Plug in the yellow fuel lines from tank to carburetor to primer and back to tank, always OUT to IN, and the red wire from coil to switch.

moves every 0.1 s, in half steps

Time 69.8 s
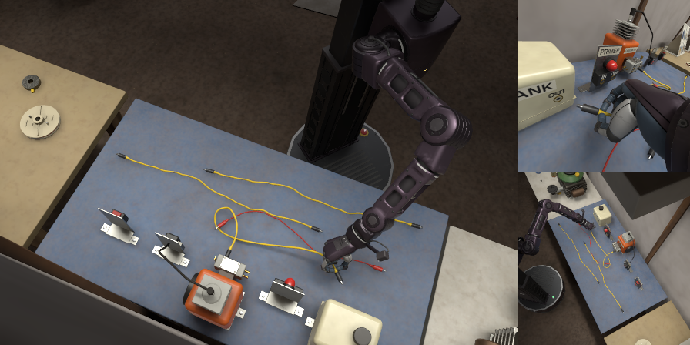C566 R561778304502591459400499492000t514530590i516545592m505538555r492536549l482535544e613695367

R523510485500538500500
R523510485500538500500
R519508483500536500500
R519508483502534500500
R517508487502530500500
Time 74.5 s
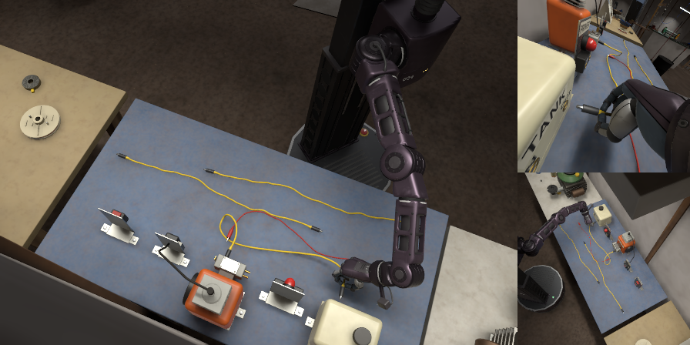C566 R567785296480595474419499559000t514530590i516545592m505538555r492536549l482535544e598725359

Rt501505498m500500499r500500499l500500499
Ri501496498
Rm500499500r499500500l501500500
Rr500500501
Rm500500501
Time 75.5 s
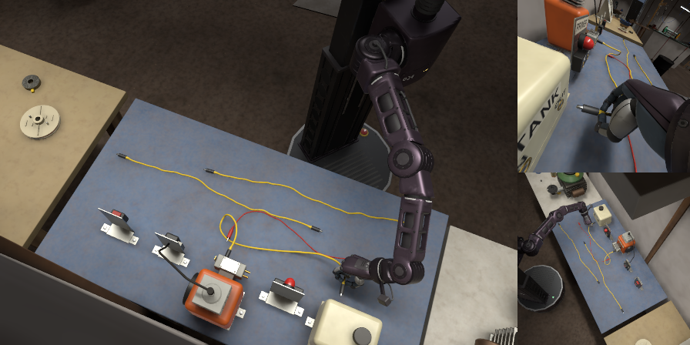C566 R568784298480594474419499559000t514530591i516545592m505537555r492536549l482535544e602722360

R509492523
R507488522
R505488518
R503492512
hold
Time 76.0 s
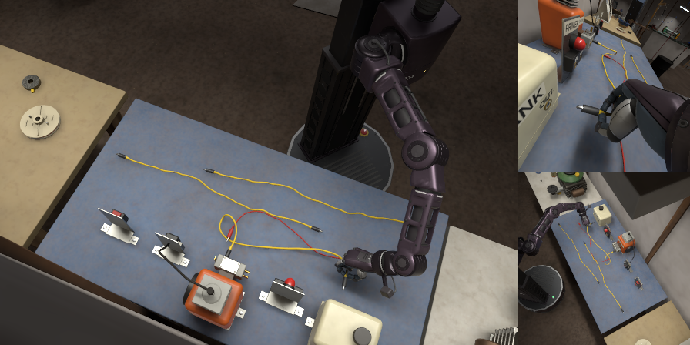C566 R569783302480594474419499559000t514530591i516545592m505537555r492536549l482535544e608715361

R502498502
hold
hold
hold
Re488492497
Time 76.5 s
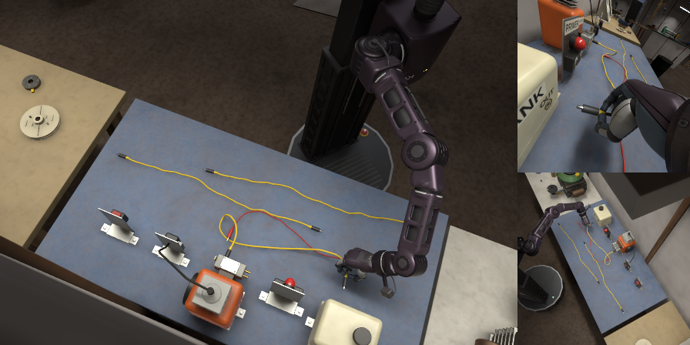C566 R569783302480594474419499559000t514530591i516545592m505537555r492536549l482535544e608715361

Re477486491
hold
R498500496496500502500
R497504486492498504500
R495506476490496505500
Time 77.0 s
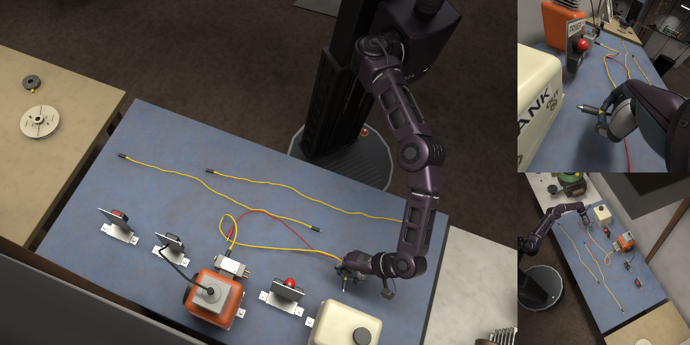C566 R569783300479593472419499558000t514530591i516545592m505537555r492536549l482535544e605715360

R492508470488496507500
R494506474488496507500
R495504480490498505500
R497502486494498502500
R497500490
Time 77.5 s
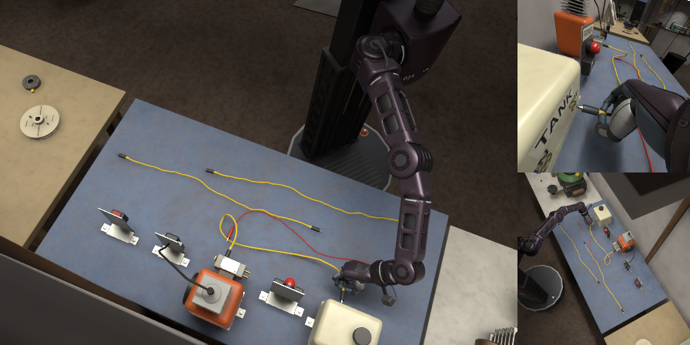C566 R567785293476590463417500556000t514530591i516545592m505537555r492536549l482535544e601723360

R498498494
R498496496
R498498496
R498498494
R494498496500502500500
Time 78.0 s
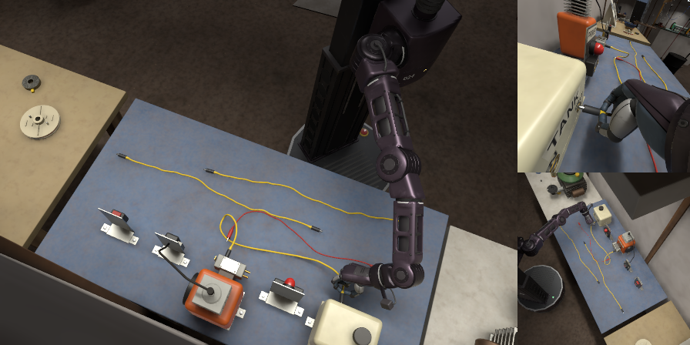C566 R566785291476590464417500556000t513530590i516545592m505537555r492536549l482535544e596728359

R492496498498502500500t502505498i501494497e480528499
R500498498498500500500t503506497m500500499r500500499e494516500
R508496498498498500500t503507497i501493496l500500499
Ri501492495m500500498r499500498
Ri501493496
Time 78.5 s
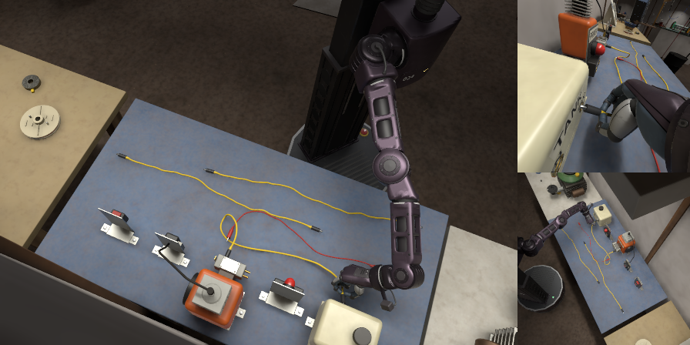C566 R566785290476590463417500556000t513531590i516545592m505537553r492536548l482535543e594733360

Rt502504498i500495497
Rm500500501r500500501
Rl500500501
Rt502506497i501494496
Rt503507497r500501500l500500499
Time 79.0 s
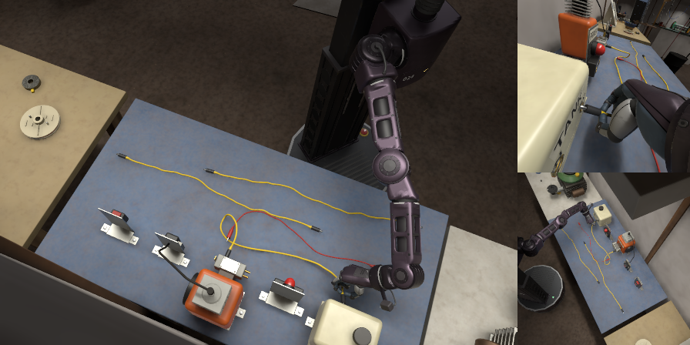C566 R566785290476590463417501556000t513530590i516545592m505537554r491536548l482535544e594732360

Ri502493496m500500499r500501499l500500499
hold
Ri501493496
hold
hold
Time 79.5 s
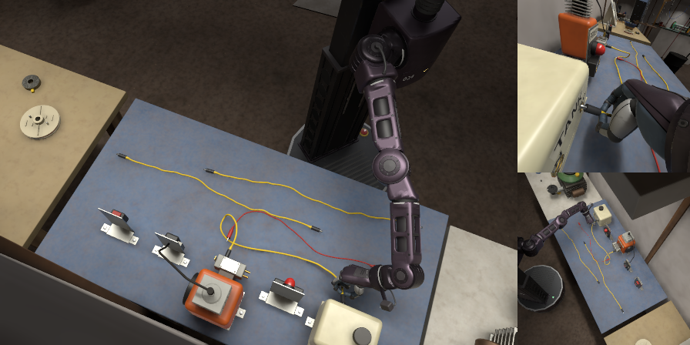C566 R566785290476590463417501556000t513530590i516545592m505537553r491536547l481535543e594732360

R504498508i501494497
R507498522t502505498e583470511
R510496533i501495497
R510490533500500500500
R508494528
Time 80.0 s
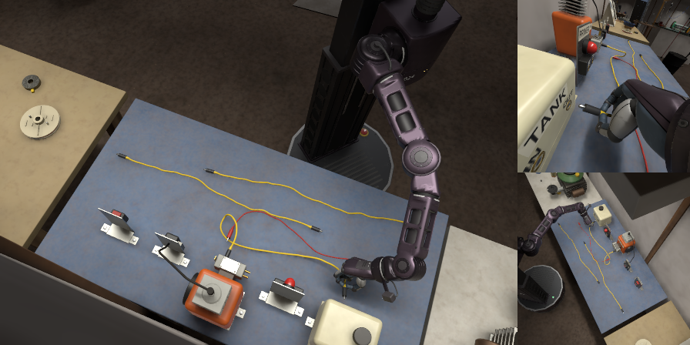C566 R568784296476590463417501556000t513530590i516545592m505537553r491536547l481535543e610726362

R505494524m500500501
R507490524t502505498r500499501l501500501
R507488518
R505492510
hold
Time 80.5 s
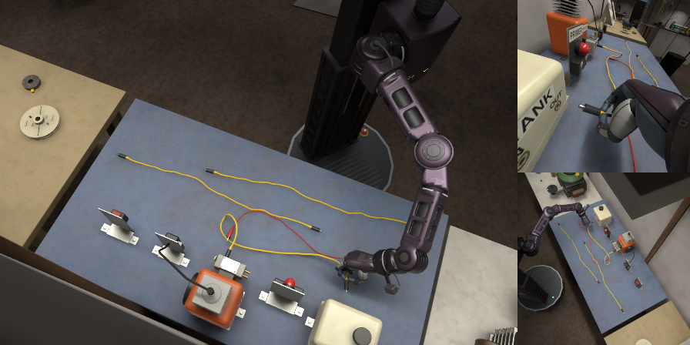C566 R569783299476590463417501556000t513530590i516545592m505537554r492535548l482535544e617722365

Rm500500501
Rt502504498
R500500498504500498500i501496497
R497502490510502495500
R495504486514502493500
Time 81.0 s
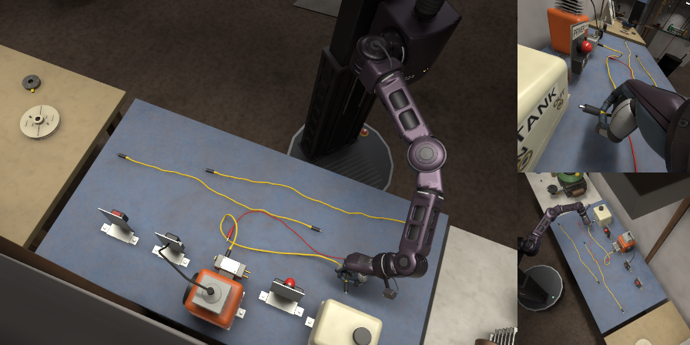C566 R569784298478592468417500556000t513530590i516545592m505537555r492535548l482535544e613724363

R495504488512502493500
R496510498514502495500e433512484
R498504500510500495500e433502482
R498490492502500496500t502505498i501495497
Ri501495498
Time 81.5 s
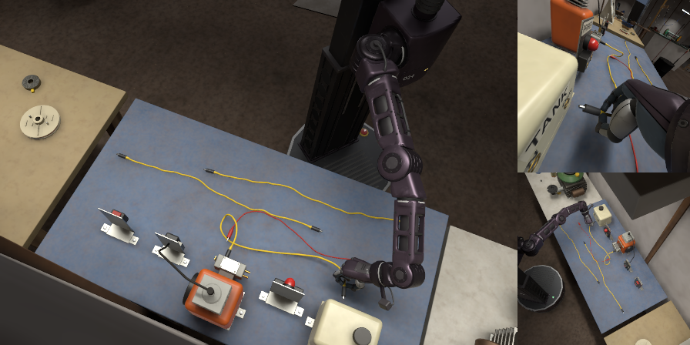C566 R567784296481595475418499557000t513530590i516545592m505537555r492535549l482535544e597726359

hold
R502498504
hold
hold
R503498510
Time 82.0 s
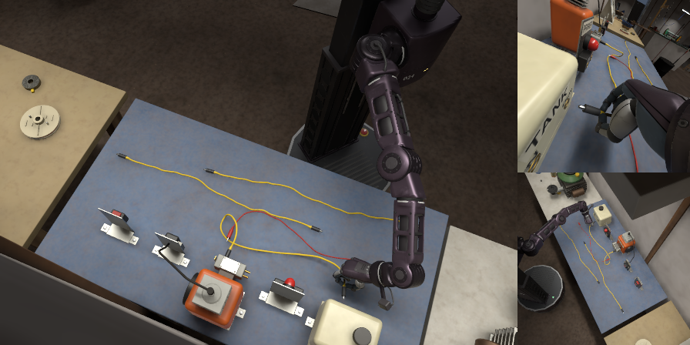C566 R568784296482595475418499557000t513530590i516545592m505537555r492535549l482535544e596727359

R505498518
R507496524
R507494524
R507492524
R507488522
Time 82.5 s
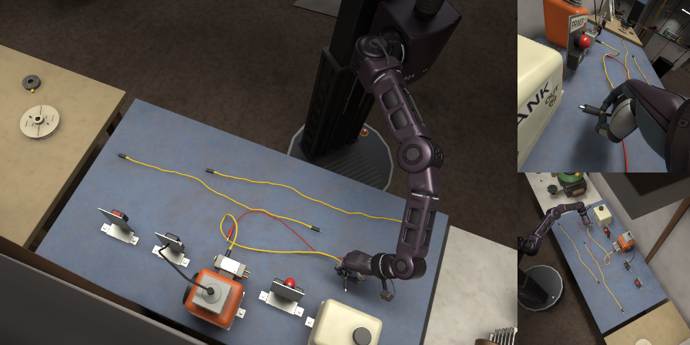C566 R569784301482595475418499557000t513530590i516545592m505537555r492535549l482535544e606717361

R505490514
R502494506
hold
hold
R495502488
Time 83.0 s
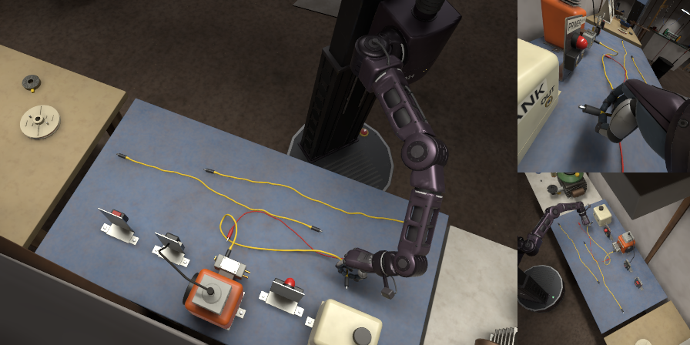C566 R570783302482595475418499557000t513530590i516545592m505537555r492535549l482535544e608715361

R490506475500502500500e457552488
R488508473502502500500
R491506482i500495497e444542493
Ri500496497e468514496
hold
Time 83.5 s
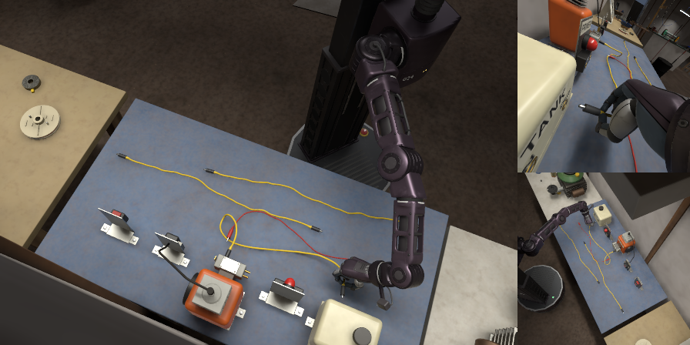C566 R567784296481595477418498558000t513530590i516545592m505537555r492535549l482535544e597725359

hold
hold
R503500510
R503498518
R507496522
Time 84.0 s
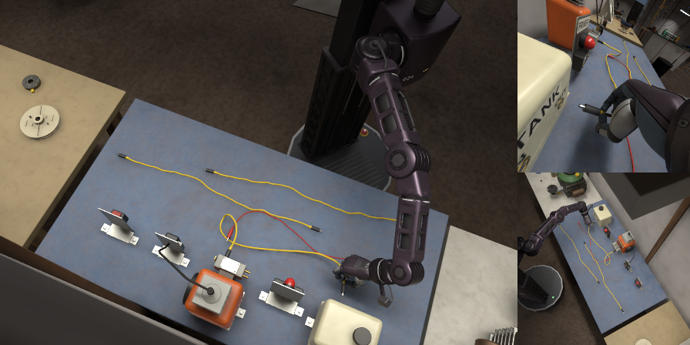C566 R568785298481595476418498558000t513530590i516545592m505537555r492535549l482535544e600722359

R509494523
R509490523e537474510
R507486522e535478510
R505490514
hold
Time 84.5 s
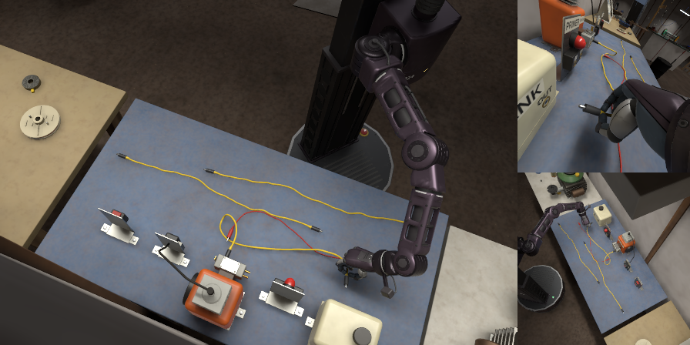C566 R570783303481595476418498558000t513530590i516545592m505537555r492535549l482535544e608715361

hold
R500498502
R500498500
R497500488496498500500
R493504476492496502500
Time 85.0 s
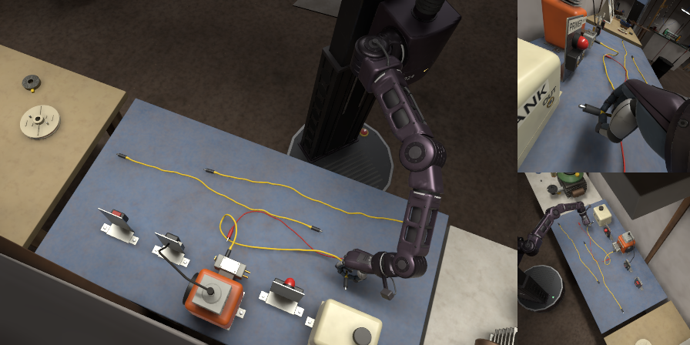C566 R569783300481595474418499557000t513530590i516545592m505537555r492535549l482535544e607716361

R490506469490494505500
R492508466490494505500
R492506472492496502500
R495502480494498502500
R495498488
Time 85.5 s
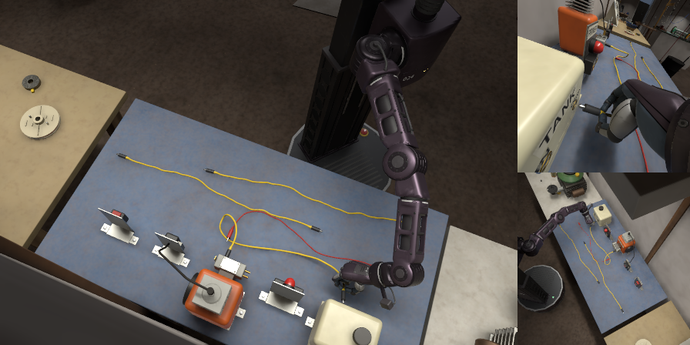C566 R567785293479592468416500554000t513530590i516545592m505537555r492535549l482535544e600725360

R498500494
R500502496
R498498498
R496496500
hold
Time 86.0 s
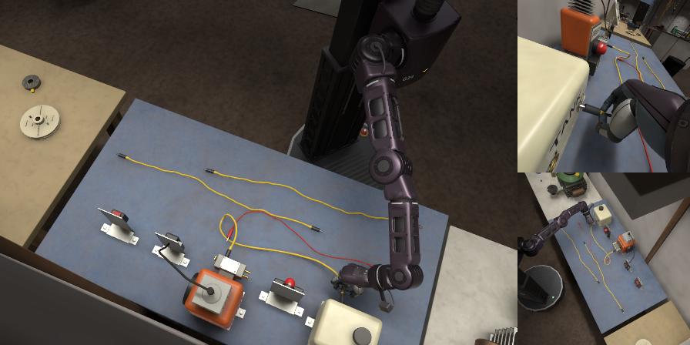C566 R566785291479592468416500554000t513530590i516545592m505537555r492535549l482535544e593731359

hold
hold
R504500508
R505498518
R505494524
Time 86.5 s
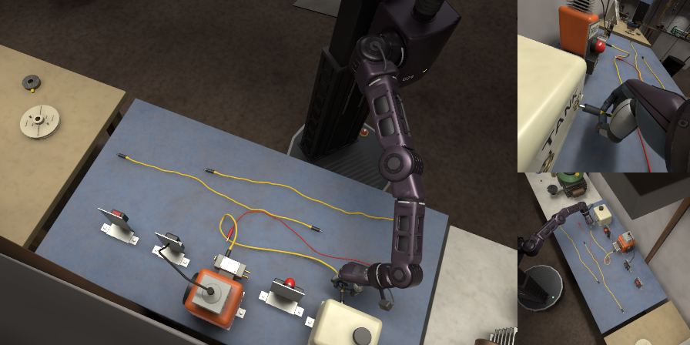C566 R566785293479592468416500554000t513530590i516545592m505537555r492535549l482535544e598727359

R508490526i501495497
R507490524i501496498
R507488522
R505490514
hold
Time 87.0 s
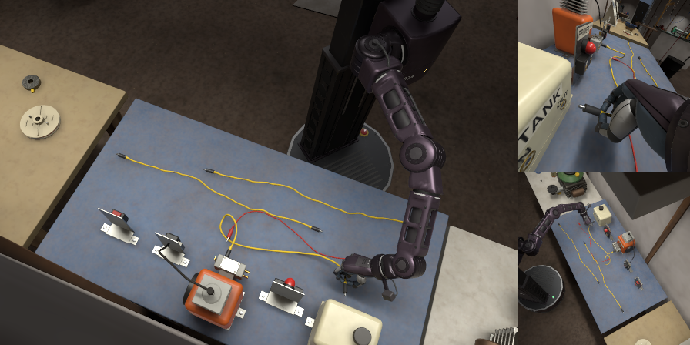C566 R568783297479592467416500554000t513530590i516545592m505537555r492535549l482535544e608718361

hold
hold
hold
R502500496504502498500
R501504490508504496500
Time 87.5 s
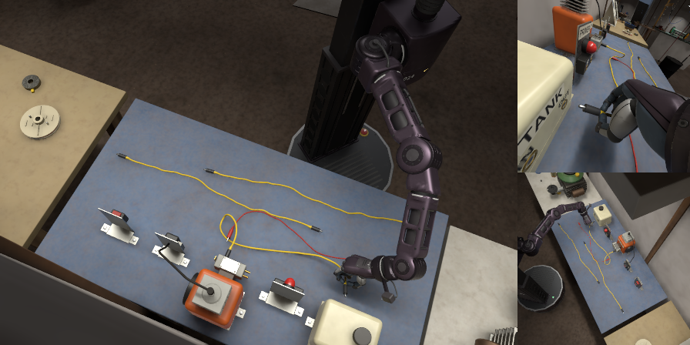C566 R568783296480593470416500555000t513530590i516545592m505537555r492535549l482535544e606719361

R499510490510502495500
R498504492508502496500
R498496498502502498500
hold
hold
